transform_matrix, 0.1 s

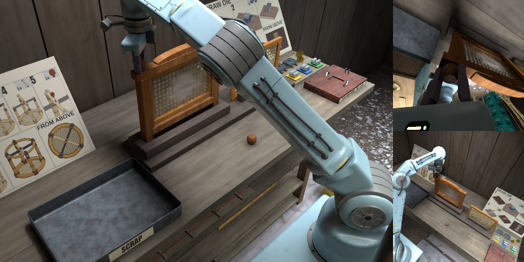R 644 135 307, 0 1 -100, 62 -78 -1, 28. Base. Camera -98 618 779, 58 -52 -63, -67 -74 0
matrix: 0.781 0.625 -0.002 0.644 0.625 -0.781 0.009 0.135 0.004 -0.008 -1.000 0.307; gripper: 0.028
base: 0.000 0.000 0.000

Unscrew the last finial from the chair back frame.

matrix: 0.380 0.925 -0.002 0.649 0.925 -0.380 0.014 0.140 0.013 -0.007 -1.000 0.308; gripper: 0.000
